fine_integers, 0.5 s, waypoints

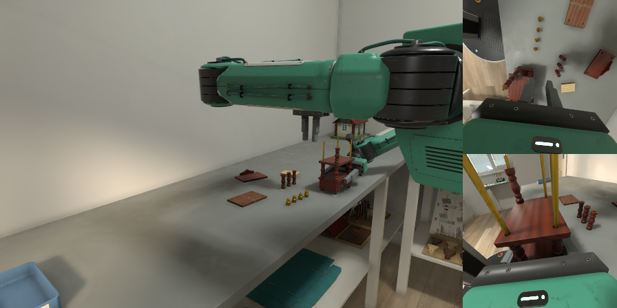R 467 -73 44, -17 95 -26, 98 17 1, 72. L 507 16 189, 0 0 -100, 98 17 0, 26. Base. Camera -189 743 371, 83 -50 -23, -52 -85 -3
46686,-7337,4350,-12503,-14997,-9641,7181,50702,1634,18932,-20178,-24042,-16,2609,0,0,0

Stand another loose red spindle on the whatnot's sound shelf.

46644,-7342,4057,-12496,-14898,-9633,6167,57860,6769,6691,-20189,-24069,-76,2660,4,-6,-1
